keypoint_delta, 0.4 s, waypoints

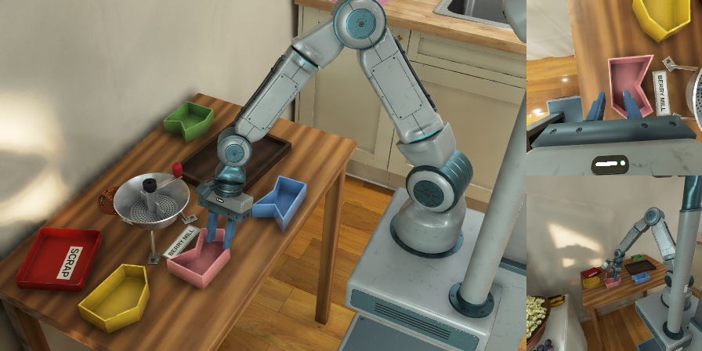R -102 964 918, -17 94 -29, -86 0 52, 32. Base. Camera 1051, 0 65 76, 100 0 0

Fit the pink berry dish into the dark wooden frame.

R499548482499500501500499502 B500500500
